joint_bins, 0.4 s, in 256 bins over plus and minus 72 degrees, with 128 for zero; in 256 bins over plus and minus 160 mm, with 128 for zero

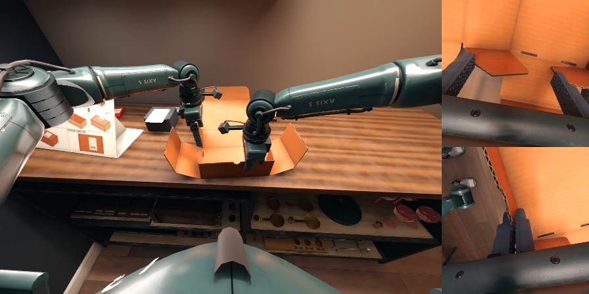R joints 112 23 -117 103 -74 67 -19, 436 -65 961, 3 4 -100, 100 3 3, 4. L joints 101 23 -103 72 -75 79 -37, 562 105 991, 4 -10 -99, -99 -11 -3, 102. Torso joints 394. Base. Head 3 42. Camera 112 4 1329, 74 4 -67, 5 -100 0

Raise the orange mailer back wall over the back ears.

128 128 128 128 128 128 128 0 131 132 128 140 128 128 135 233 128 128 128 128 128 128
